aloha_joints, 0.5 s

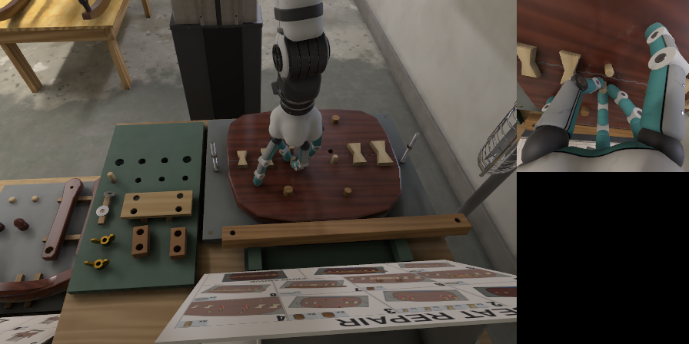R joints -20 52 107 7 21 -38, 517 175 907, 0 4 -100, 63 78 3, 9, tips 0 -11 146, 89 -29 145, 8 10 146, -7 11 147, -89 -29 145. Torso joints 868. Base. Camera 958 70 1435, -61 4 -79, 6 100 1
[-0.341, 0.904, 1.866, 0.125, 0.360, -0.667, 0.05, 0.000, -0.011, 0.146, 0.089, -0.029, 0.145, 0.008, 0.010, 0.146, -0.007, 0.011, 0.147, -0.089, -0.029, 0.145, 0.868, 0.000, 0.000, 0.000]

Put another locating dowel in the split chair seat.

[-0.341, 0.906, 1.865, 0.123, 0.359, -0.665, 0.11, 0.000, -0.016, 0.146, 0.091, -0.030, 0.144, 0.010, 0.014, 0.147, -0.010, 0.015, 0.147, -0.090, -0.029, 0.144, 0.867, 0.000, 0.000, 0.000]
